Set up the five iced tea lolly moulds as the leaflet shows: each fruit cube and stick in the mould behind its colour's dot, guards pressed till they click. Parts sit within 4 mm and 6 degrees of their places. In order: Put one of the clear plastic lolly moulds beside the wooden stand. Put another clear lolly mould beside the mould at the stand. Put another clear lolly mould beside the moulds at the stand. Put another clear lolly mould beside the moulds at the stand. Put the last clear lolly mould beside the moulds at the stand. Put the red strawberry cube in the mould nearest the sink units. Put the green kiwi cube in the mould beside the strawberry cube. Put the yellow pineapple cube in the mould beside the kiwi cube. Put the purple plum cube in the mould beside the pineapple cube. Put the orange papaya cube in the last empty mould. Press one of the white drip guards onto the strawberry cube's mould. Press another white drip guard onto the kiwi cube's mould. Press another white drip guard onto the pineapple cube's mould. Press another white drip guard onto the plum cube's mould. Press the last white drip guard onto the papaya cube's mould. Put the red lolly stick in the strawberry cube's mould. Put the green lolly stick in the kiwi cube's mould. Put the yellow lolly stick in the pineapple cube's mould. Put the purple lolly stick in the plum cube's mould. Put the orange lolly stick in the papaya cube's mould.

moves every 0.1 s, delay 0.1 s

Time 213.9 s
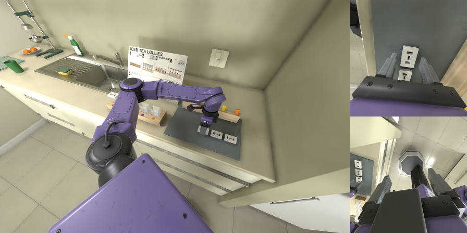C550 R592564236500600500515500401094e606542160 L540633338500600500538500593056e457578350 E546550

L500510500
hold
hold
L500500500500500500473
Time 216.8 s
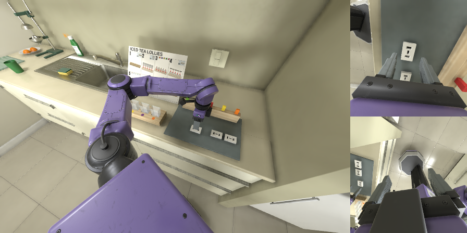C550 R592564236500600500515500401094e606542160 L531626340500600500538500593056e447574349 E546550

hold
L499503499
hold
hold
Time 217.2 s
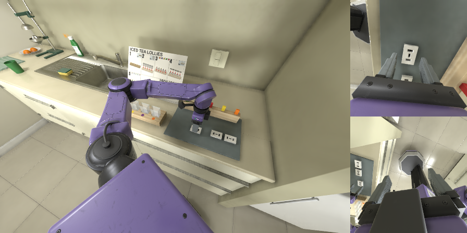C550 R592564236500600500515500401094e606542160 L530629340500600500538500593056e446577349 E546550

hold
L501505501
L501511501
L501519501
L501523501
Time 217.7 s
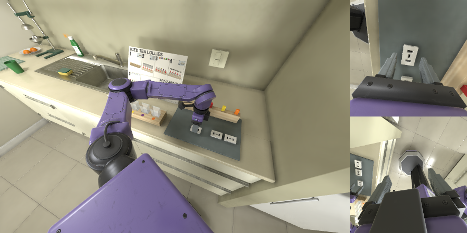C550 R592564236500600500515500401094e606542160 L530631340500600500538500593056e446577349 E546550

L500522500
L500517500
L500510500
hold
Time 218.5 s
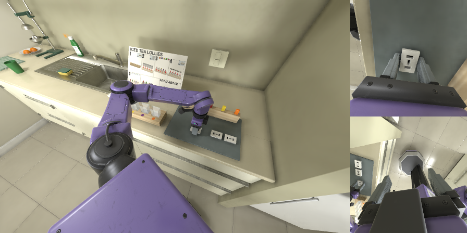C550 R592564236500600500515500401094e606542160 L530638340500600500538500593037e447580349 E546550

hold
L500499500
L500494500
L499486500
L496471502
L491458503
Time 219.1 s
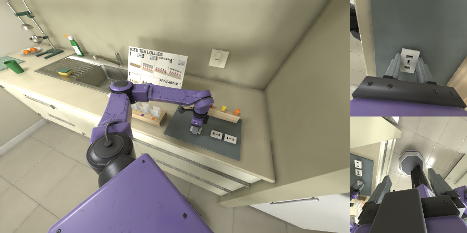C550 R592564236500600500515500401094e606542159 L530638340500600500538500593038e447579349 E546550

L483451507
L476453509
L475464509
L478476508
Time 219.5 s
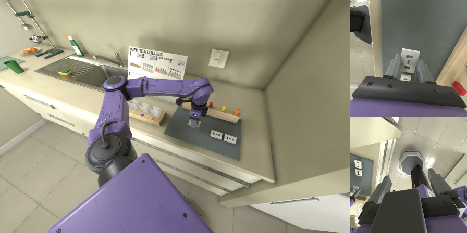C550 R592564236500600500515500401094e606542160 L527625341500600500538500593038e442574348 E546550

L486487505
L493494503
hold
hold
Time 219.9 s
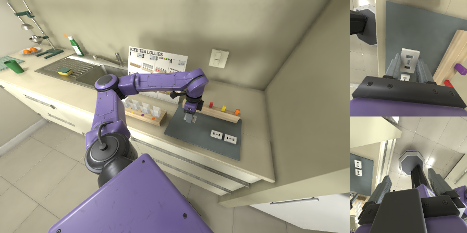C550 R592564236500600500515500401094e606542159 L521617344500600500538500593038e437573346 E546550

hold
hold
L496494502
L490490504
L475488510
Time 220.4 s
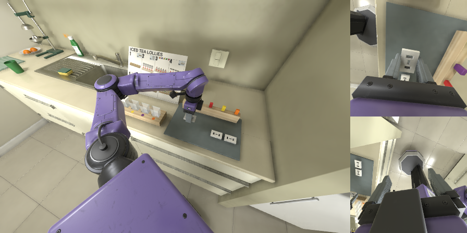C550 R592564236500600500515500401094e606542159 L520617344500600500538500593038e437572346 E546550

L459489516
L444493522
L434496526
L430498528500500500500
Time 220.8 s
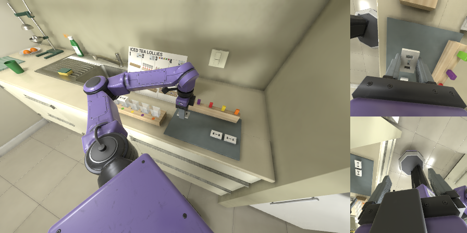C550 R592564236500600500515501401094e606542160 L510613348500600500538500593038e427572341 E546550

L428500528
L428500528500500500500
L427500528
L426500528
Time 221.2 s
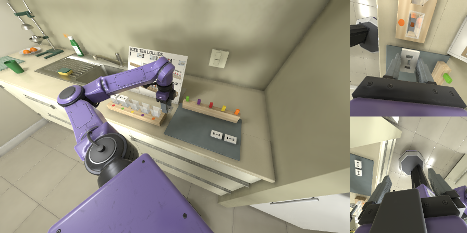C550 R592564236500600500515500401094e606542159 L488613357501600500538500593038e410574328 E546550

L426500529500500500500e471501460
L426500529e476498464
L427500529e481496468
L430500527e487494472
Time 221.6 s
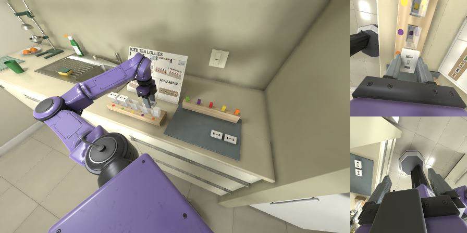C550 R592564236500600500515500401094e606542160 L468613365502600499538500592038e400575315 E546550

L436501525
L450504520
L465506514
L481506508500500500500
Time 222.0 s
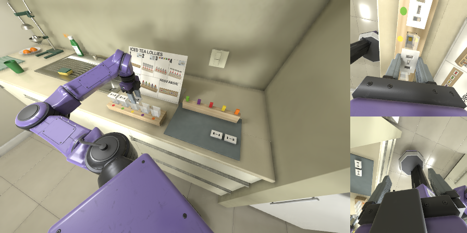C550 R592564236500600500515501401094e606542160 L445613374502600499538500593038e396574307 E546550

hold
hold
hold
hold
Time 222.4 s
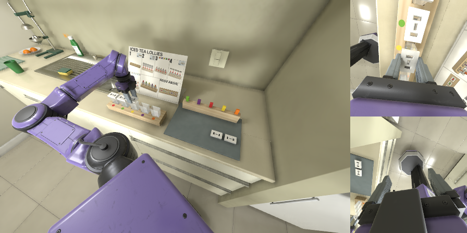C550 R592564236500600500515500401094e606542160 L440615376502600499538500593038e396574306 E546550

L500504500
L500507500
L500510500
L500511500
L500511500
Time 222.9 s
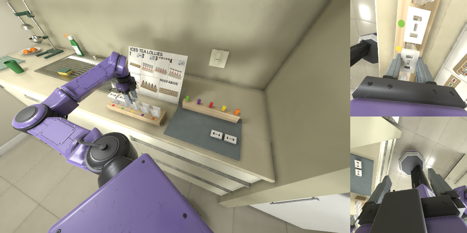C550 R592564236500600500515500401094e606542160 L440616376502600499538500592038e396574306 E546550

L500510500
L500508500
L500508500
L500509500
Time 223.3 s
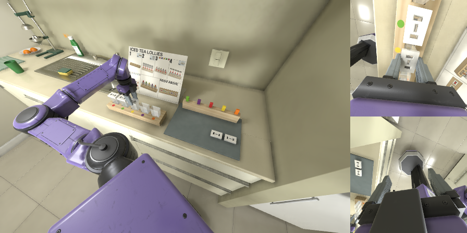C550 R592564236500600501515501401094e606542160 L440619377501600500538499593038e395575306 E546550

L500508500
L500505500
L500502500
L500495500
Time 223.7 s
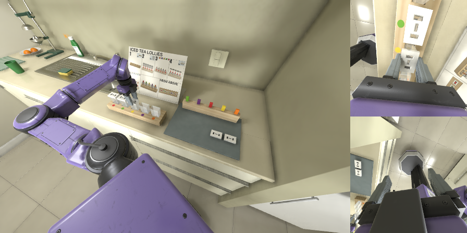C550 R592564236500600501515501401094e606542160 L440619377501600500538499593038e395575307 E546550

L500489500
L500486500
L500485499
L501490499
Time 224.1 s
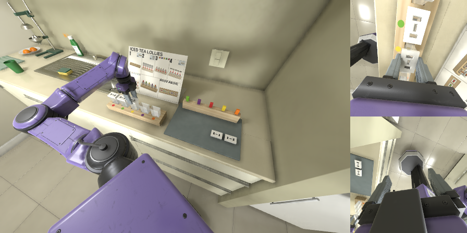C550 R592564236500600500515500401094e606542159 L440616376502600499538500593038e396575306 E546550

hold
hold
hold
hold
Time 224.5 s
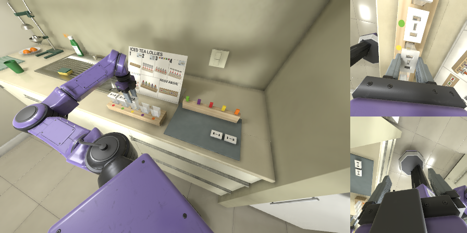C550 R592564236500600500515500401094e606542159 L440614376502600499538500593038e396574306 E546550

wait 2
L500505500
L500510500
L500514500
L500514500500500500518
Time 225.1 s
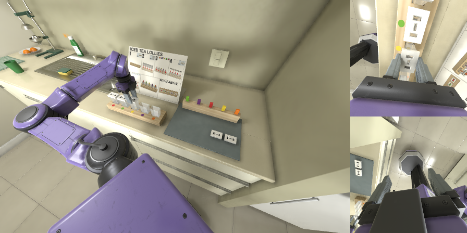C550 R592564236500600500515500401094e606542160 L440616377502600499538500593038e396574306 E546550

L500510499
hold
hold
L500499500
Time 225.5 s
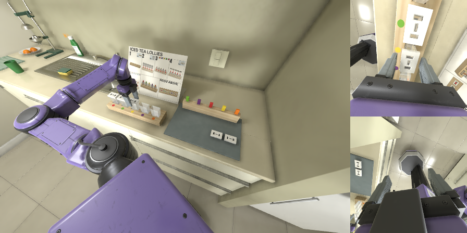C550 R592564236500600500515500401094e606542160 L440619376502600499538500593056e396575306 E546550

L500494500
L500487500
L503477499
L509470497
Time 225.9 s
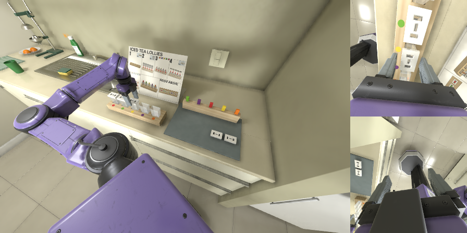C550 R592564236500600500515500401094e606542159 L440618376502600499538500593056e396575306 E546550

L523471491
L538479485e506495512
L552490480e508498517
L561500477
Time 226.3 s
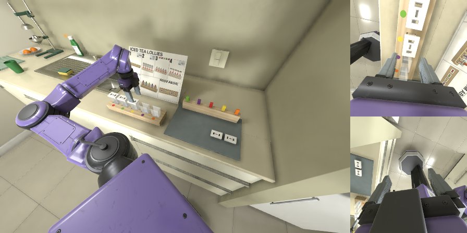C550 R592564236500600500515500401094e606542160 L448608374502600499538500593056e397573308 E546550

L565507475
L567510474500500500500
L567512474
L568512474500500500500
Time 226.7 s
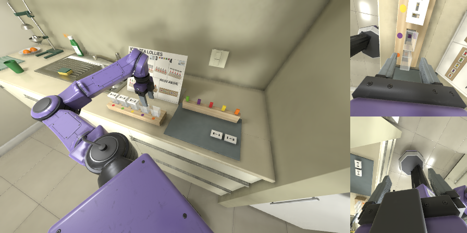C550 R592564236500600500515500401094e606542160 L468610366501600500538500593056e401574316 E546550

L568513473
L568512473500500500500
L567513473
L567513474
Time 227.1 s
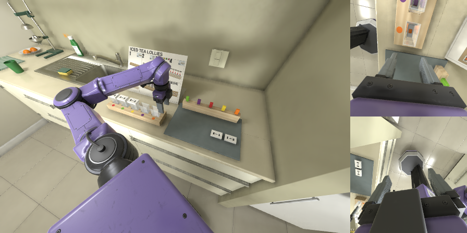C550 R592564236500600500515500401094e606542160 L489614358500600500538500593056e410574328 E546550

L568513474
L568513474e555498536
L568513474500500500500e560500533
L568513473e564503529
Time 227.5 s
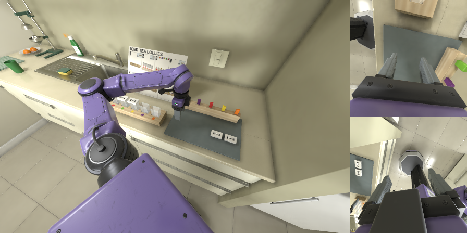C550 R592564236500600500515500401094e606541160 L510618350500600500538500593056e425572340 E546550

L569512474e567505525
L568513473e569504518
L568513473e570506514
L568513474
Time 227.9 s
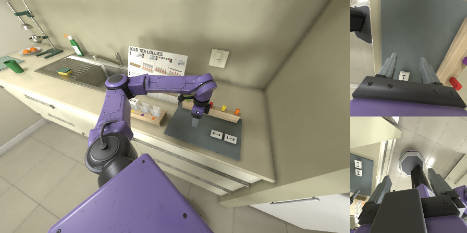C550 R592564236500600500515500401094e606541160 L532622341499600500538500593056e446573349 E546550

L564513475
L558513478
L544513483
L530512489
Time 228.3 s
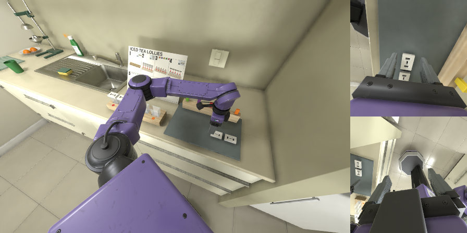C550 R592564236500600500515500401094e605541160 L551626334500600500538500593056e467575351 E546550

L516509494
hold
L502502500
hold
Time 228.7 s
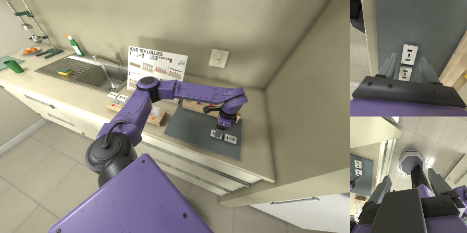C550 R592564236500600500515500401094e606541160 L557628332500600500538500593056e475576350 E546550

hold
L500505500
L500511500
L500519500
L500524500
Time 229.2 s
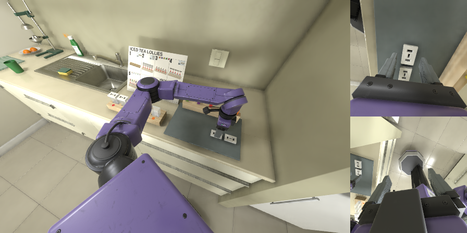C550 R592564236500600500515500401094e606541160 L557629332500600500538500593056e474577350 E546550

L501522500
L501517500
L500510500
hold
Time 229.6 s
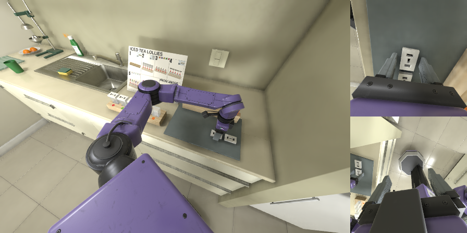C550 R592564236500600500515500401094e606541160 L557637332500600500538500593056e475580349 E546550

hold
L500500500500500500473
L500500500
hold
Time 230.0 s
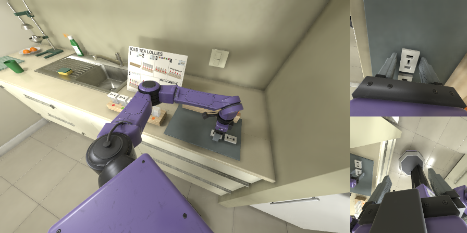C550 R592564236500600500515500401094e606541160 L557638332500600500538500593056e475581349 E546550

hold
L500499500
L499494500
L496487501
L487476505
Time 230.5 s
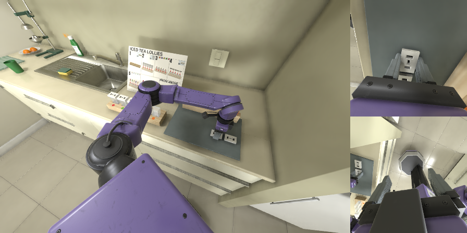C550 R592564236500600500515500401094e606541160 L557637332500600500538500593038e475581349 E546550

L476468509
L464467514
L457472516
L460480514
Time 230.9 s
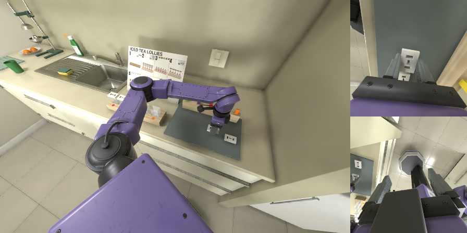C550 R592564236500600500515501401094e606541160 L549628335501600500538500593038e468576351 E546550

L469488511
L482494506
hold
L497499501
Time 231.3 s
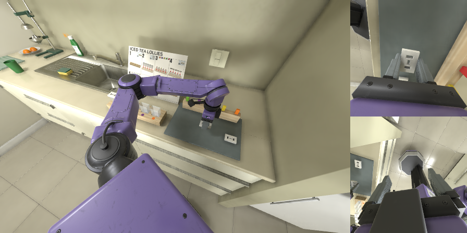C550 R592564236500600500515500401094e606541160 L540624338501600500538500593038e457574350 E546550

hold
hold
hold
L496496501
L491492503
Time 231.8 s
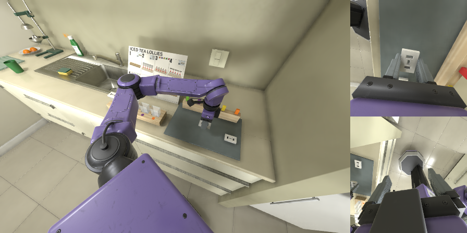C550 R592564236500600500515500401094e606541160 L540624338500600500538500593038e456574350 E546550

L477489509
L462488514
L448487520
L439487522
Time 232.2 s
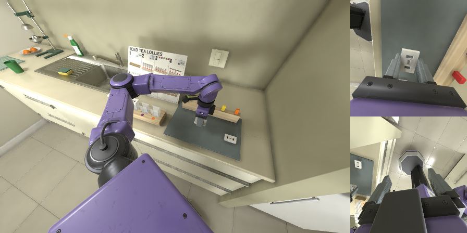C550 R592564236500600500515501401094e605541160 L532620341501600500538500593038e450573350 E546550

L434487524
L433487524
L432488525
L432488525
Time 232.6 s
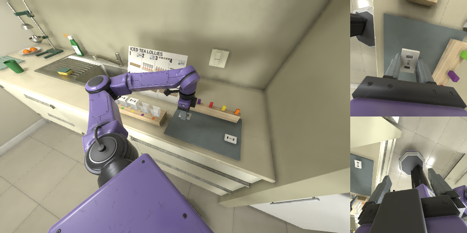C550 R592564236500600500515500401094e606541160 L512616349501600500538500593038e431572343 E546550

L432487525
L432487525
L432487525e459505462
L431488525e464503462
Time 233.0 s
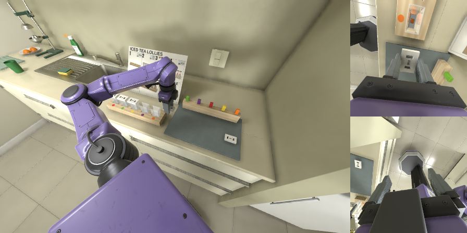C550 R592564236500600500515500401094e606542160 L491612357501600500538500593038e414574332 E546550

L431489525e468501462
L432492525e472500465
L437499523
L445506520
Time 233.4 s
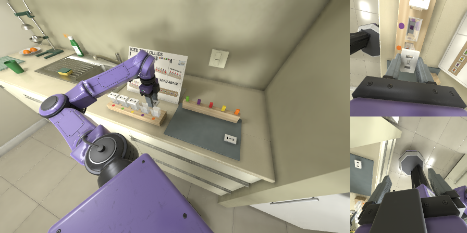C550 R592564236500600500515500401094e606542160 L469610365501600500538500593038e403575320 E546550

L460513515
L476515509
L488512505
hold
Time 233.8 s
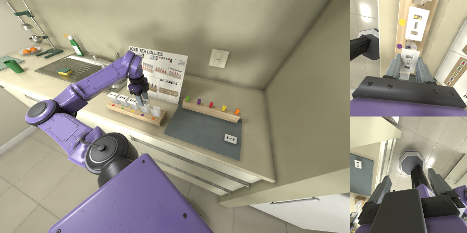C550 R592564236500600500515500401094e606542160 L457613369500600499538500593038e399575312 E546550

hold
L500501500
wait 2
L500503500
L500507500
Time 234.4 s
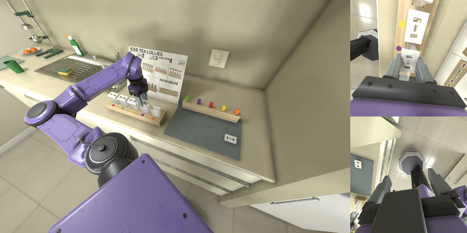C550 R592564236500600500515500401094e606542160 L457614370500600500538500593038e398576312 E546550

L500510500
L500511500
L500511500
L500510500
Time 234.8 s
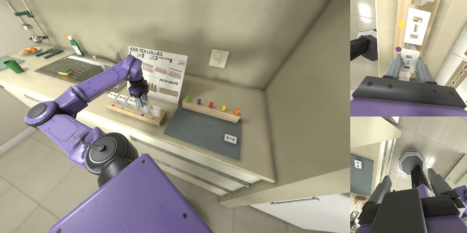C550 R592564236500600500515500401094e606542160 L457617370500600500538500593038e398576311 E546550

L500508500
L500508500
hold
hold
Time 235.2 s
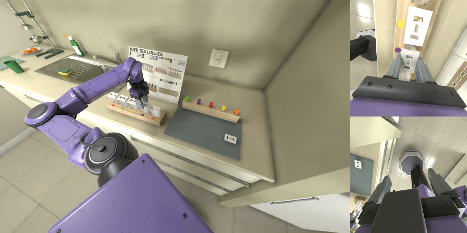C550 R592564236500600501515501401094e606542160 L457618370500600500538500593038e398577311 E546550

L499504501
L499501501
L500495500
L500488500
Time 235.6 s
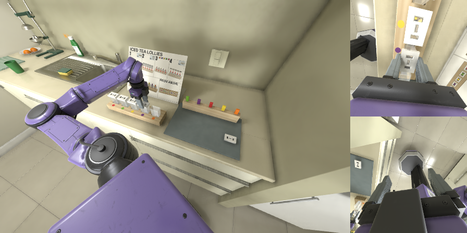C550 R592564236500600501515501401094e606542160 L456618370500600500538500593038e398577311 E546550

L500485500
L500485499
L500490499
hold
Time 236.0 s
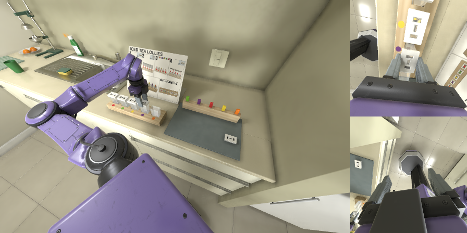C550 R592564236500600500515500401094e606541159 L457615370500600500538500593038e398576311 E546550

hold
hold
hold
hold
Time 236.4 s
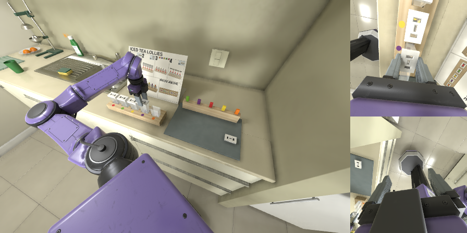C550 R592564236500600500515500401094e606542159 L456614370500600500538500593038e398576312 E546550

L500505500
L500510500
L500513500
L500513500500500500518
L500510500
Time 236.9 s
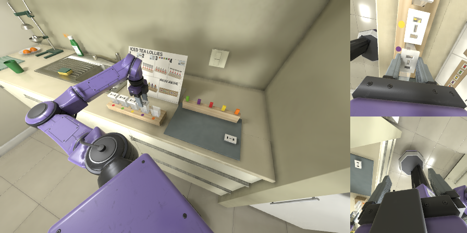C550 R592564236500600500515500401094e606542160 L456615370500600500538500593038e398576311 E546550

hold
hold
L500499500
L500493500
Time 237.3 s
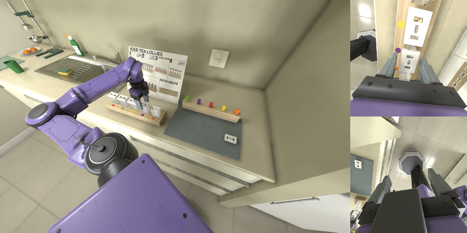C550 R592564236500600500515500401094e606542160 L456618370500600500538500593056e398577311 E546550

L501486500
L506477498
L514473494
L531477488
